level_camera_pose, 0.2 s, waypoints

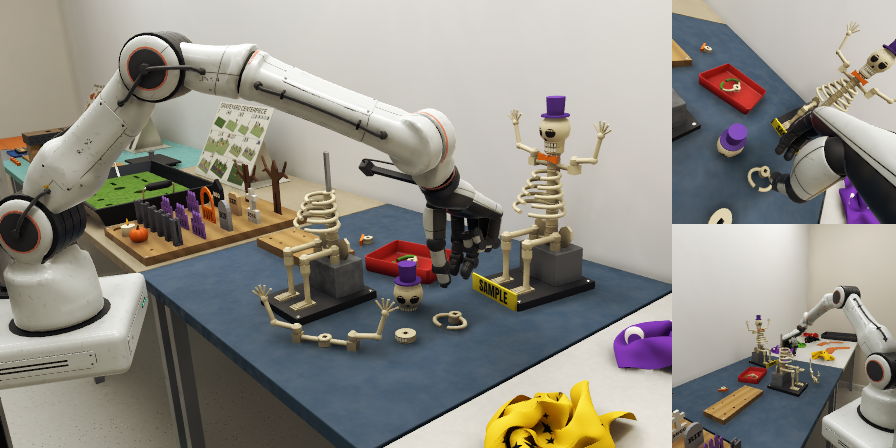R 177 440 1067, -2 100 0, 64 1 77, 31, tips 21 40 176, 33 93 178, 9 93 178, -14 57 94, -30 55 84. Camera 542, -2 30 95, 100 7 0
R544610517498600500564501577031t500500500i500500500m500500500r500500500l500500500

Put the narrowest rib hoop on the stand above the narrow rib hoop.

R544612517499600500564501577031l501500500
